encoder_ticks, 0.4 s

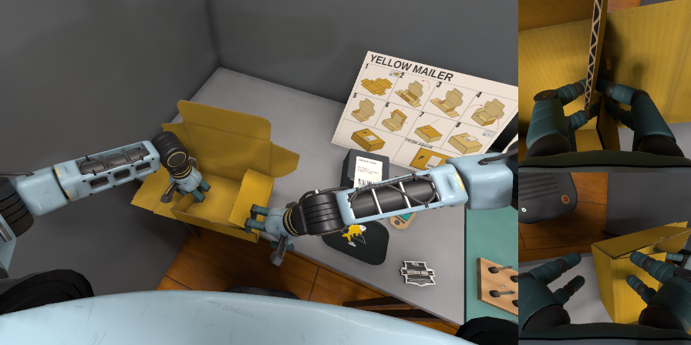R joints 78 32 -122 123 44 -38 36, 296 15 876, 7 49 -87, 24 84 49, 60, tips 19 -37 119, 19 39 120, -19 39 120, -19 -36 119. L joints 41 52 -72 98 59 -73 -63, 414 240 812, -1 -2 -100, 32 95 -2, 0, tips 18 -7 122, 19 -19 126, -19 -7 121, -19 7 121. Torso joints 784. Base. Head 6 59. Camera 117 5 1469, 51 5 -86, 10 -99 0
2939,2413,661,3445,2543,1615,2452,60,19,-37,119,19,39,120,-19,39,120,-19,-36,119,2518,2637,1226,3162,2721,1219,1336,0,18,-7,122,19,-19,126,-19,-7,121,-19,7,121,784,0,0,2048,2113,2720

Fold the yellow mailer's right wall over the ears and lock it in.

2990,2401,636,3408,2595,1668,2377,57,19,-37,119,19,37,119,-19,37,119,-19,-36,119,2512,2629,1217,3151,2705,1228,1338,0,18,-23,108,20,1,120,-19,1,117,-19,-1,117,782,0,0,2048,2115,2719
